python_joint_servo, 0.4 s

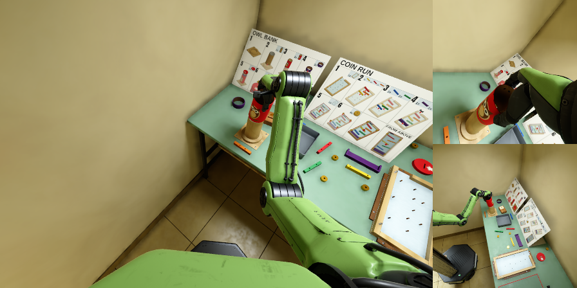R joints 33 -4 100 -86 -5, 644 -118 259, 19 2 -98, 98 9 19, 67, tips 15 7 124, 24 89 125, 7 90 125, -10 43 56. Torso joints 759. Base. Camera 121 6 722, 56 5 -83, 9 -100 0
arm.servo_j([0.584, -0.073, 1.753, -1.504, -0.080])
arm.gripper.move(0.067)
arm.move_thumb(0.015, 0.007, 0.124)
arm.move_index(0.024, 0.089, 0.125)
arm.move_middle(0.007, 0.090, 0.125)
arm.move_ring(-0.010, 0.043, 0.056)
torso.move(0.759)
base.move(0.000, 0.000, 0.000)

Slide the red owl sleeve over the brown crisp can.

arm.servo_j([0.591, -0.073, 1.703, -1.469, -0.079])
arm.gripper.move(0.052)
arm.move_thumb(0.015, 0.024, 0.123)
arm.move_index(0.024, 0.079, 0.125)
arm.move_middle(0.006, 0.082, 0.124)
base.move(0.000, 0.000, 0.001)
